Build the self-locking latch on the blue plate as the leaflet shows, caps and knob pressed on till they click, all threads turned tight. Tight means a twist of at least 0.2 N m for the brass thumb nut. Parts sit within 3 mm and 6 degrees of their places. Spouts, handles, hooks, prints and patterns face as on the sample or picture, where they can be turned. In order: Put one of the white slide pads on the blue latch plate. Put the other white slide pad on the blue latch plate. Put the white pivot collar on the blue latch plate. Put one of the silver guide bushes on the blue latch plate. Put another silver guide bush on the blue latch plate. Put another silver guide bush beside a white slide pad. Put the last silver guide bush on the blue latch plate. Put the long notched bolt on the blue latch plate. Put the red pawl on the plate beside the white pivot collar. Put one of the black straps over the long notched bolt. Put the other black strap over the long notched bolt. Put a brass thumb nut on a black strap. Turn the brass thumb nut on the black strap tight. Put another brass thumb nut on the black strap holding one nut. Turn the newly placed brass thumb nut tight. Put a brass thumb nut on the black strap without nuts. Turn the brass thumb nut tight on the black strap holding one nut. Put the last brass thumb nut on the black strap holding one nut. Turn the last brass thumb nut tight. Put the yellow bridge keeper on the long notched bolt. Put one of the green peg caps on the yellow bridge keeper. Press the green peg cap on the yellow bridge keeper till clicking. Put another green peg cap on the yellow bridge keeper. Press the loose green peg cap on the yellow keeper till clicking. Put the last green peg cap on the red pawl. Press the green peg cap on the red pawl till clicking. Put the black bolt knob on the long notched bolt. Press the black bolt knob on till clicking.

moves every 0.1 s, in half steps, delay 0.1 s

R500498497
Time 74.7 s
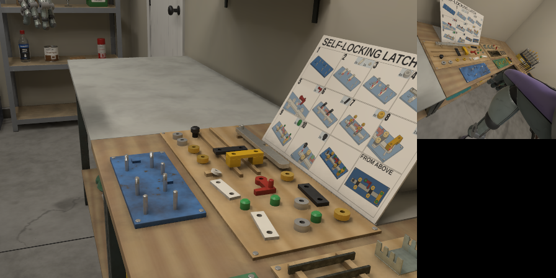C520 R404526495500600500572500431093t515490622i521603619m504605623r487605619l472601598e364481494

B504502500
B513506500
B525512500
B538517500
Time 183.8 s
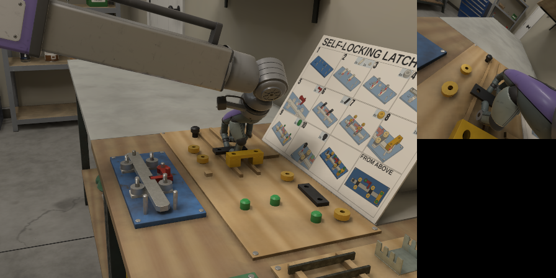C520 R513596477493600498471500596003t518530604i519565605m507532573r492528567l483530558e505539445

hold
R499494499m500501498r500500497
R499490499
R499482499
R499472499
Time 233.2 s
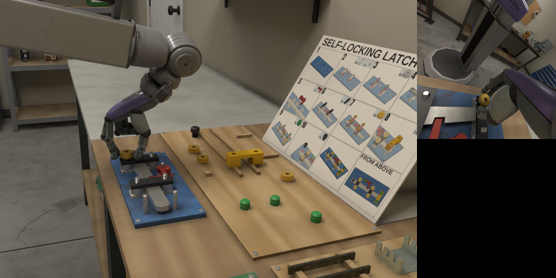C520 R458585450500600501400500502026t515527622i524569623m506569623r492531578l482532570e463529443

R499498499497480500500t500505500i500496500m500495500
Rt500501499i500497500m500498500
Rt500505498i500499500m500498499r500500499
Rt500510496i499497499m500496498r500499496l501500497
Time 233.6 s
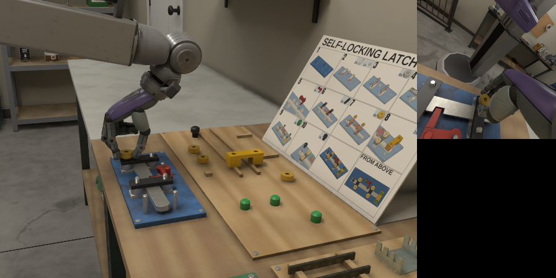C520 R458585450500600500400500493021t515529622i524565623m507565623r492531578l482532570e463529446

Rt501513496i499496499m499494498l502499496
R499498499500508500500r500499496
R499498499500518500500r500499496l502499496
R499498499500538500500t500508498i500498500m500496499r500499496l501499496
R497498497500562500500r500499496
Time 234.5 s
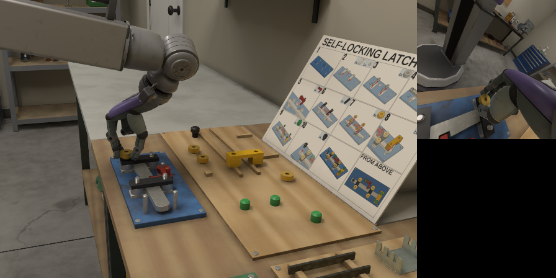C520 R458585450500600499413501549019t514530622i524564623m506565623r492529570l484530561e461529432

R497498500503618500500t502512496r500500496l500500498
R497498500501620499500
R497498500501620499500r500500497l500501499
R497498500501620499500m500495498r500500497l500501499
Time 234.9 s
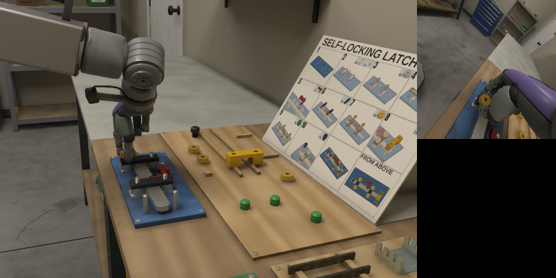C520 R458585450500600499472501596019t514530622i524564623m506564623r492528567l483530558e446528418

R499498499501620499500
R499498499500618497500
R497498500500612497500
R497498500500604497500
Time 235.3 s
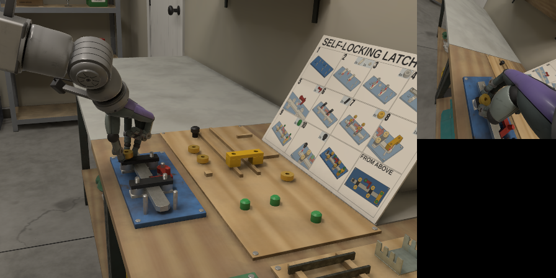C520 R458585450499600500549501587019t514531621i524564623m506565623r492528565l483531556e425527417

R499498499499598499500
R500498500499596499500t503510497i499495499r500501498
R500498500497594497500
R500498500497600497500
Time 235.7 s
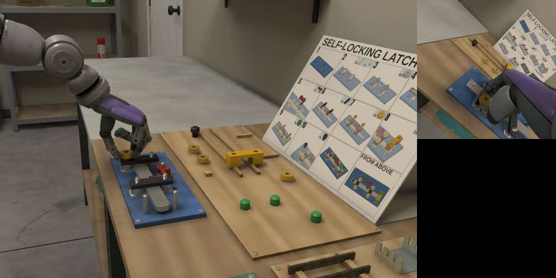C520 R458585450498600500596501529019t514531621i524565623m506565623r492528564l483531556e411527429

R500498500497610497500
R501498499499616499500
R501498499499618499500
R501498499497618500500
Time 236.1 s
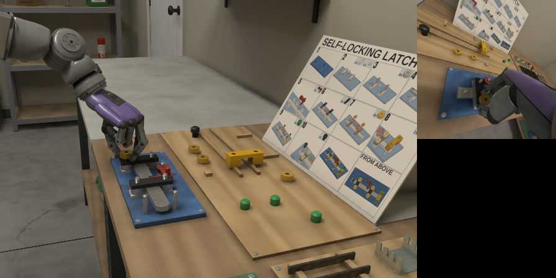C520 R458585451499600501595501467019t515531621i524565623m506565623r492529564l483531556e411527442

R501498499497620500500
R500498497497620500500
R500498497499620501500
R500498497497620503500
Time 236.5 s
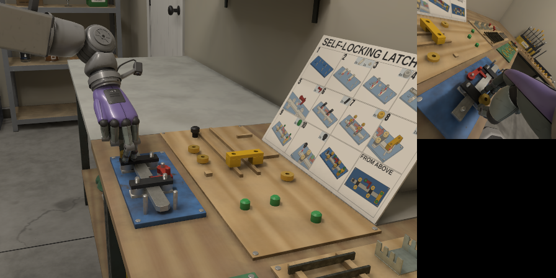C520 R458585450501600501534501406019t515531622i524565623m506565622r492529564l483531556e428528461

R500498497497618503500
R500498497499610501500
R500498497500598503500t501510497
R499498499500576503500t501505499i499498499m500498499
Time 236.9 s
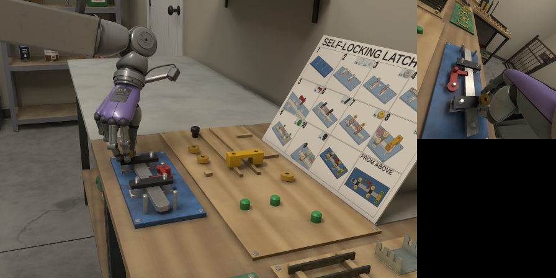C520 R459585450501600500468501405019t515530622i524564623m506565622r492529564l483531556e443529464

R500498497500554503500t501500500i500501500m500501500r500500501
R497498497499530501500t503500500r500500501
R500498497t503499500m500502500r500500499
Ri500501500r500500499
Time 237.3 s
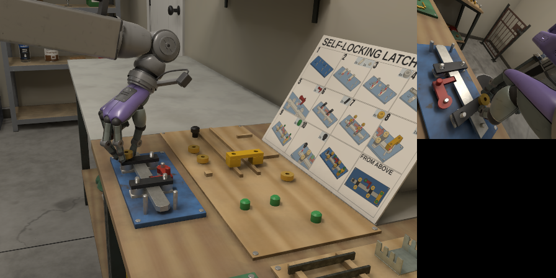C520 R458585450500600500433500426021t512529622i524566623m506565622r493529564l483531556e453529461

Rt504499500i500502500m500502500
Rt505498500i500503500m500503500
Rt505498500
R500498497501498499500t506498499
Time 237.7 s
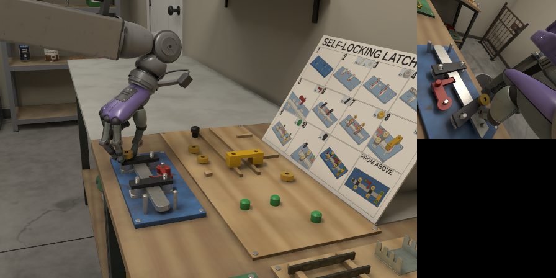C520 R458585450499600500432500426027t512526622i524568623m506568622r493529564l483531556e453529461

R500498497501488499500
R500498497500474500500t506501499
R499500499500450500500t501501500r500500503l500500502
R499500499500426500500t498500501i500501500r499501506l500500509
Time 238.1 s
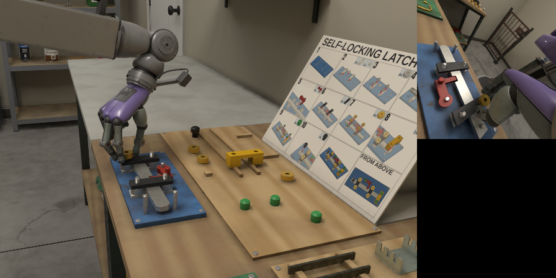C520 R459585450500600500441500419029t518525621i524569623m506569622r493529564l483531557e451529461

R499498499500404500500t497500501m500501501l500500507
R500498500500390500500r499500503
R499498501499384499500r499501507l500500505
R499496499500382497500r499502507l500500505
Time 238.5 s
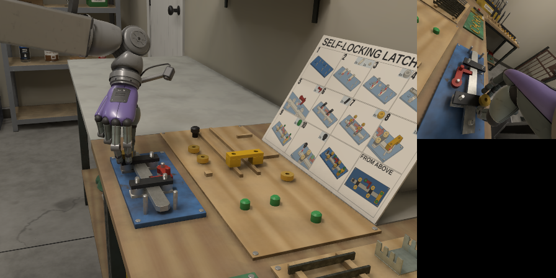C520 R459585450499600500502500400029t516525622i524570623m506570623r492529571l482531563e437529464

R497496500501380499500
R497498497501382499500l500501502
R499498499501380499500l500501502
R499498499501380499500l500501502
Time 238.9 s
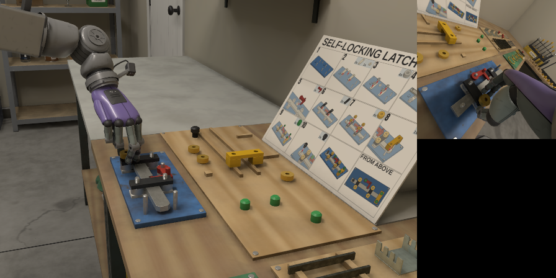C520 R459585450499600500579501438030t515525622i524570623m506570623r491531578l482531568e415528450

R496498499501380499500l500501502
R496498499501382499500l500501502
R497498497504392498500
R500498497504398498500
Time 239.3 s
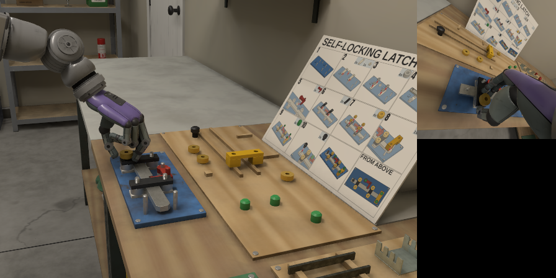C520 R458585450499600499599502511030t515525622i524570623m505570623r491532578l482532570e410527433

R500498500504404498500
R500498503501404499500m502501500
R499498507503402500500m503502500
R495498511503394500500m504505500
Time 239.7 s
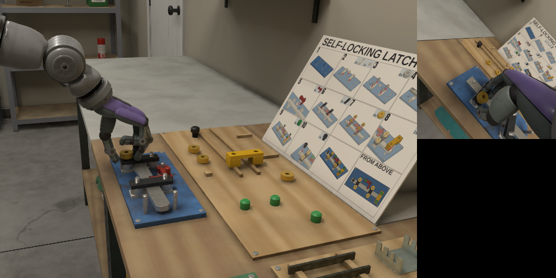C520 R459585450500600499574501568028t515525622i524570623m505567622r491532578l482532570e418527421

R497498503503386500500m502504501
R499498499501382501500m502504501
R500498497503380503500
R500498497502380504500m500501501
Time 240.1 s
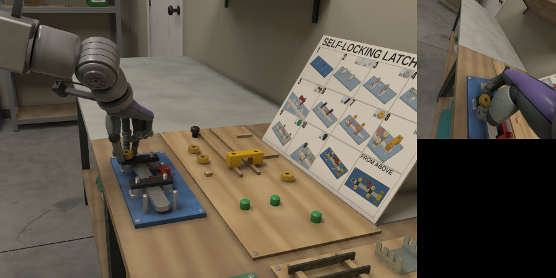C520 R458585450501600499506501600030t515525622i524570623m508571623r491532578l482532570e436528416

R500496497500380503500m499499500
R500498497500380503500
R499498499500380503500
R501498499500380503500
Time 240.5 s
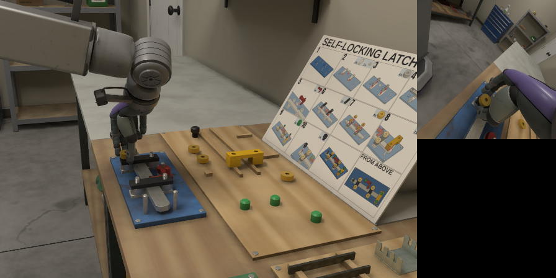C520 R458585450501600500440501580030t515525622i524570623m507571623r491532578l482532570e451528421

R501496499499384501500
R499496499499396501500
R499496499497410503500t500502500i500498500m499497500
R499498499496436502500t500505500i500496500m499495500
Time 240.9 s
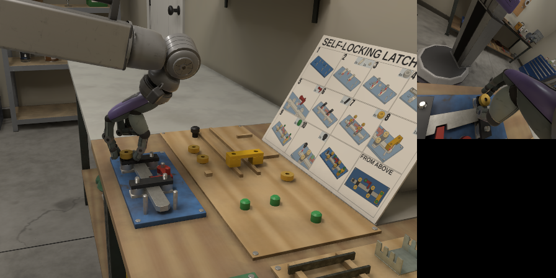C520 R458585450501600501401500513029t515525622i524570623m507570623r491532578l482532570e463529440

R500498500497460500500i500496500m500495500
R499498499499480501500t499504500i500495500m500495500
Rt499501500i500499500m500499500
Rt500505499i499499500m500498499r500499498l501500500
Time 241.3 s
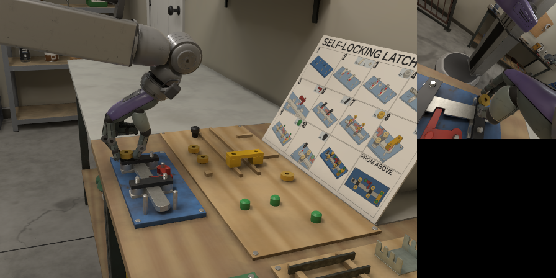C520 R459585450500600500400500494022t516528622i524565623m506565623r491532578l482532570e463529445

Rt500510497i499497499m500496498r501499496l501499497
Rt500512496i499495499m500495498l502499496
R499500499500508500500r500499496
R499500499500518500500t500512496i500495499m500493498r500499496l502500496
R499498499500538500500r500499496l501499496
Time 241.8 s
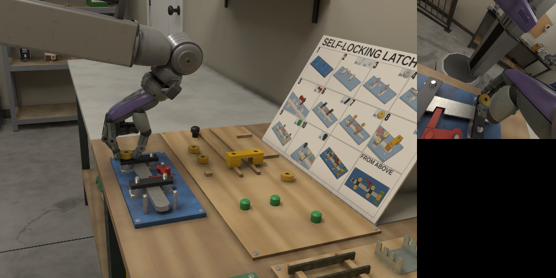C520 R459585450500600500400500495020t516530622i523564623m506565623r492531575l483531566e463529445

R497498500500562500500r500499496l501499496
R496498499501586499500r500499496l501499496
R496498499501604499500r500499496
R499498499500612500500
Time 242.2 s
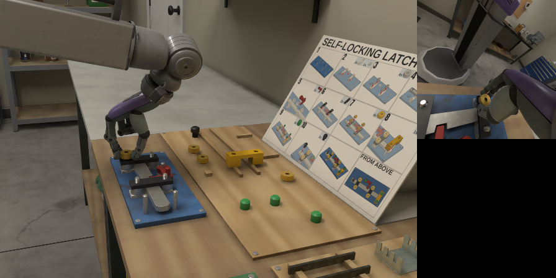C520 R458585450500600500408500540019t515530622i524564623m507564623r492529570l484530561e461529432

R499498499500618500500t502512496i499496499r500499496l500501498
R497498500501620499500
R497498500501620499500r500500496
R500498500501618499500
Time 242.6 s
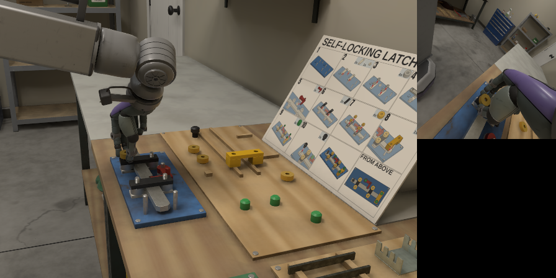C520 R458585450500600499454500589019t515530622i524563623m507565623r492528567l484530558e451529421

R499498499500618497500
R499498499500618497500r500500497l500500499
R499498499500618497500
R501500499500612497500t501510497m498491497r500500497
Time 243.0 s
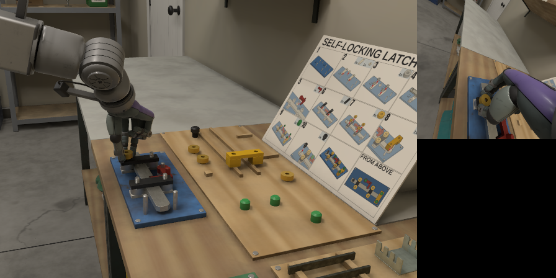C520 R458585451499600500540500591020t515530621i524562622m508568624r492529565l483531557e425527417

R504500496497606497500t502511497
R507500493497600497500
R510500490497596497500
R511500486497596497500t501507498i500499500m493486496
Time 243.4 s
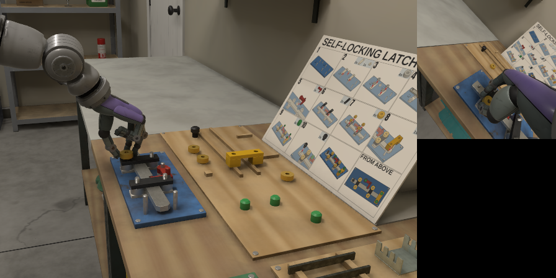C520 R456585453498600501589501545014t516536620i523560622m513571625r492528564l483531556e412527427

R514500480496604499500
R513500474493614499500i500498500m493487496
R512500464492624500500t500502500m493488496
R507500457492628500500t498491503i501504501m495496498r499503514l499502515
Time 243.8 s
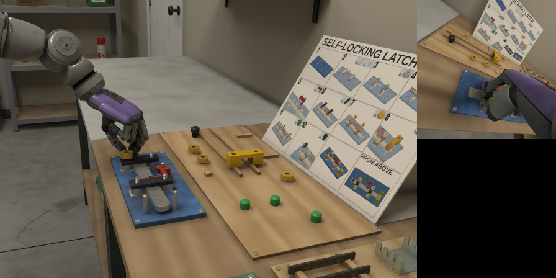C520 R458585454499600502598501481005t517542618i523558622m510565623r492528564l483531556e411527442

R500502480494598500500t494490503
R496502490t489492503i500504501m498496499
R496502493494516503500t488496501i500501500r500501503
Rt490500500m498496499
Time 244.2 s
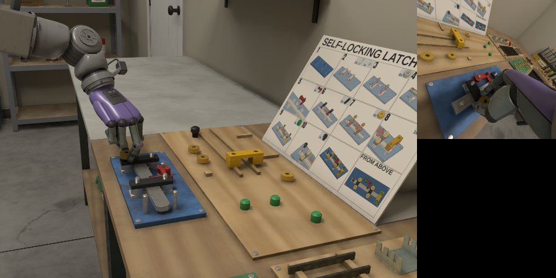C520 R459585450501600501575500433019t522530622i524562623m507564623r491531578l482532569e416527451

Rt490502499m499496499
Rt494504499i499497500
R499498499500502500500t497505499i499495499
R499498499501510499500t500505499i499496499
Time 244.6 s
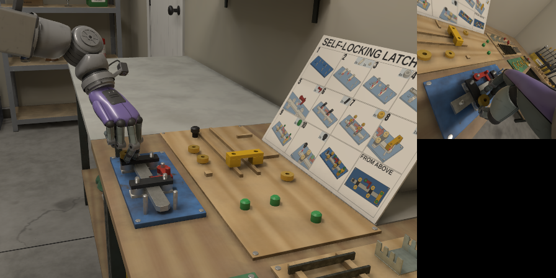C520 R459585450500600500574500433020t510528623i524564623m505562623r492531578l482532570e416528452

R499498499500522500500t502505499i499497500
R500498500500546500500t503506499
R500498500500570500500t504506499
R500498500500594500500t505507499m501497500
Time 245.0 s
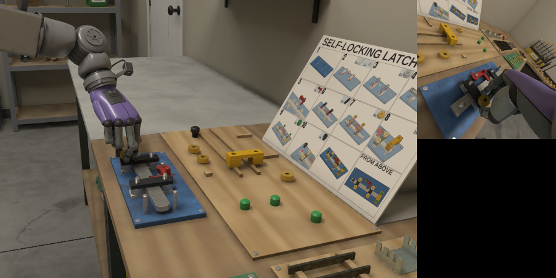C520 R459585450500600500558500419018t510530622i524564623m505563623r492531578l482532570e421528457

R500498500500610500500t506507498
R500498500499616501500t506507498i500496499m501497499
R500498500500618503500t507508498m501497498
R500496500501608501500t507508498
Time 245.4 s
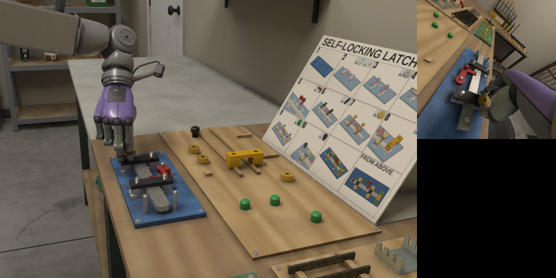C520 R458585450501600500490500400018t512530622i524564623m506563624r492531578l482532570e439529464

R501496499500594500500t507507498i499496499m501497498
R501496499499570501500t506503498i499500500m501501499
R501496499500546503500t505500498i498503500m501505499
R500496497501524501500t506500498m500505499
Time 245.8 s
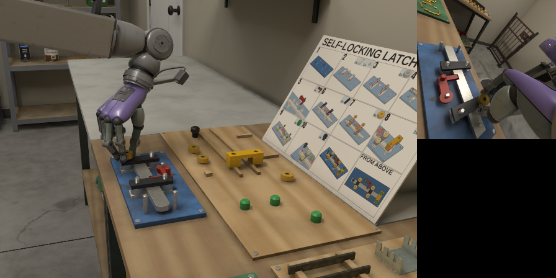C520 R458585451501600500441500419020t514530622i524565623m507564623r492531578l482532570e450529462

Rt503499498i499503499m500505499
Rt501499499i500502500m499503500
Rt500498500i501502500m499501501
Rt499498500
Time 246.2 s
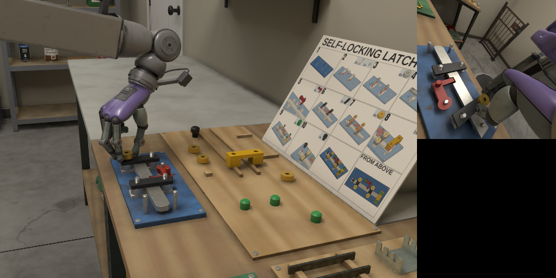C520 R458585451500600500433500426026t519528620i523569623m507570622r492531578l482532570e453529461

Rt497498501
Rt496498501
R500498497
hold
hold
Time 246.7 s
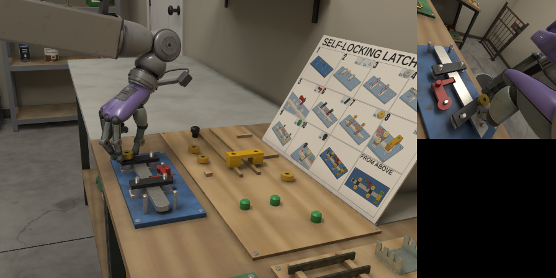C520 R458585450500600500433500426029t515525621i524570623m506570623r492531578l482532570e453529461

R499500499
hold
hold
R499498499500490500500
R499498499500476500500
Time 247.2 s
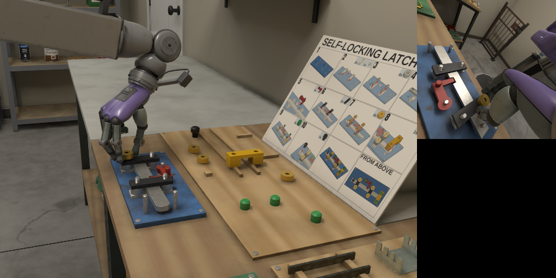C520 R458585450500600500433500426030t515525622i524570623m506570623r492531578l482532570e453529461

R499498499500450500500
R499498499500428500500
R499498499500406500500
R499498499500392500500
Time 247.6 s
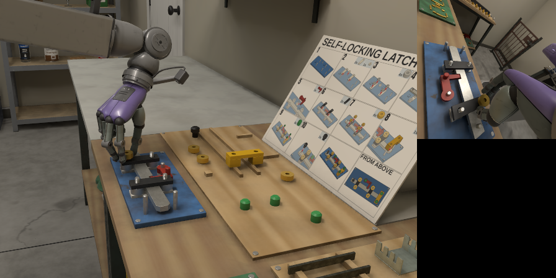C520 R458585450500600500457500410030t515525622i524570623m506570623r492531578l482532570e446529463

R499498499500382497500
R499498499500380497500
R497498500500382497500
R497498500500382500500
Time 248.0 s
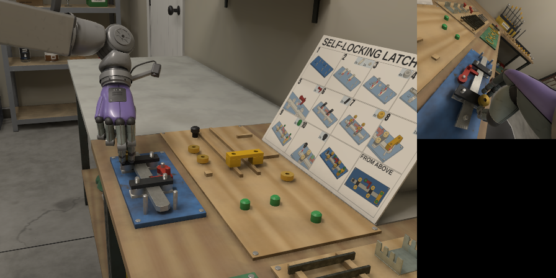C520 R459585450500600500529500404030t515525622i524570623m506570623r492531578l482532570e427528461

R497498500501380499500
R499496499501380499500
R497496497501380499500
R497498497501382499500
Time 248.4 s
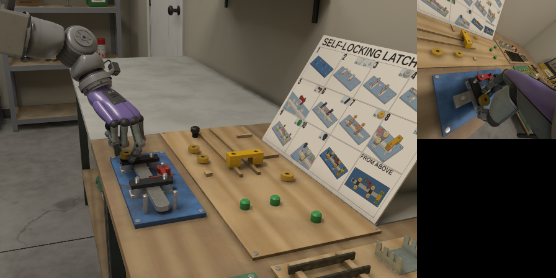C520 R458585451499600500589501454030t515525622i524570623m506570623r492531578l482532570e412527446

R497498497504390498500
R500498497504398498500
R501498496503406500500
R501498496501406499500
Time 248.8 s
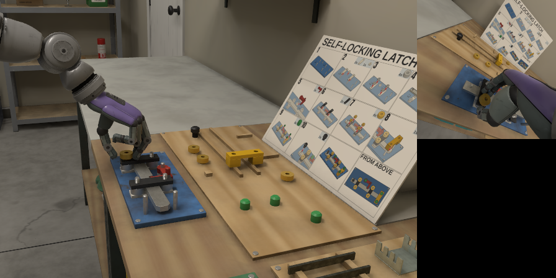C520 R458585451499600499597501526029t515525622i524570623m506570623r492531578l482532570e411527429

R501496499504404498500
R500496500503396500500
R501496499504388501500
R501496499504382501500
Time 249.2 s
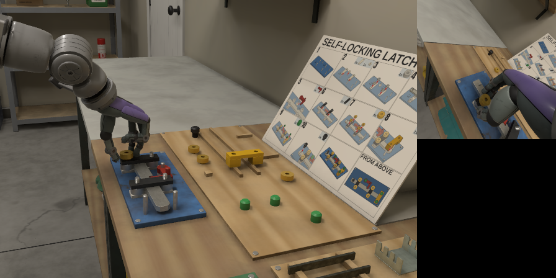C520 R458585450500600498561501579029t515525622i524570623m506570623r492531578l482532570e421527419

R501498499504380501500
R501498499501380501500
R500496497501380501500
R500496497500382503500
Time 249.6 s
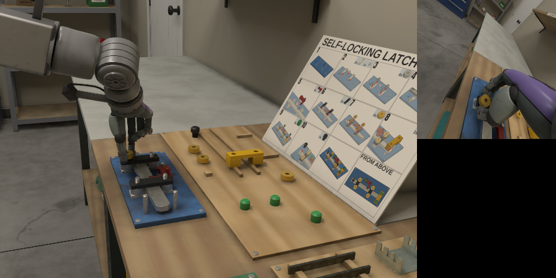C520 R458585450501600499487501599029t515525622i524570623m506570623r492531578l482532570e441528417

R500498497500380503500
R500498500500382503500
R501496499500384503500
R500496500499394501500
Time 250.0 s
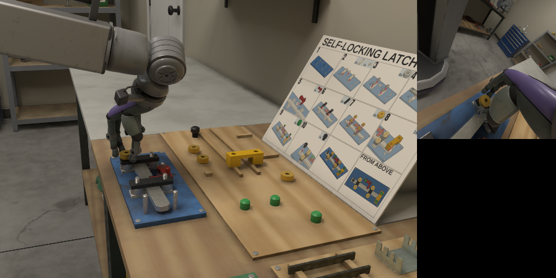C520 R458585450501600500420501560029t515525622i524570623m506570623r492531578l482532570e458529428

R500496500499408501500t500501500i500498500m500498500
R500498500499434501500t500504500i500495500m500495500
R500498500499456501500i500495500m500495500
R499498499499478501500i500495500m500495500
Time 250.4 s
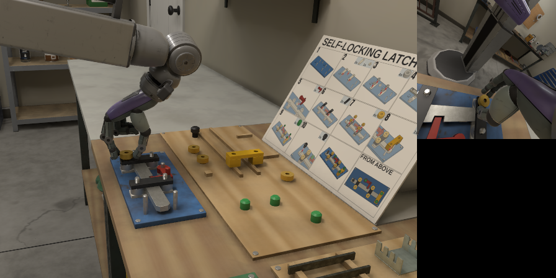C520 R458585450500600501400500504027t515526622i524568623m506568623r492531578l482532570e463529443

Rt500499500m500499500
Rt500504499m500498499r500500498l501500499
Rt501510497i499497499m500497498r500499496l501499496
Rt501512497i499495499m500495498
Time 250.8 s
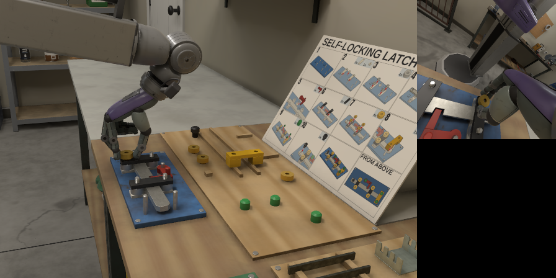C520 R458585450500600500400500494022t515527622i524564623m506564623r492531578l482532570e463529446

R499498499500506500500r500499496l502499496
R499498499500516500500t500512497i500495499m500495499r500499496l502500496
R499498499500536500500r500499496l502500496
R499498499500558500500t500509498i500496499r500499496l501499496
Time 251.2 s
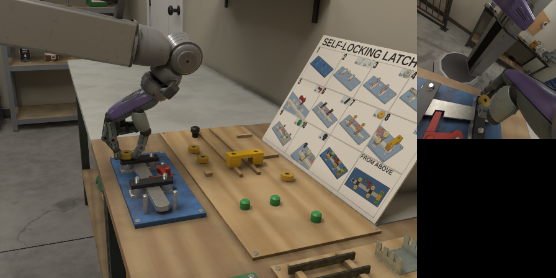C520 R458585450500600500400500501019t515529622i524563623m506564623r492530573l483531564e463529444

R497498500501582499500t501507498i499498499m500496498r500499496l500499496
R497498500501602499500r500499496l500499496
R497498500500614500500t502508498i499497499r500499496
R499498499500618500500t502510497m499495498r500499496l500500498
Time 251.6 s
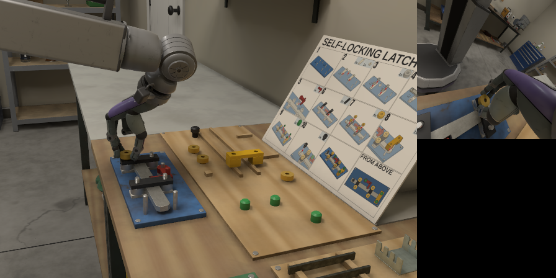C520 R458585450500600500416500555020t514528622i523563622m507564622r492529569l483530559e461529433

R499498499501618499500t502511497i499496499r500500496
R499498499501616499500t502511497m499494498l500501499
R499498499501618499500i499495499r500500497
R499498499500620497500r500500497
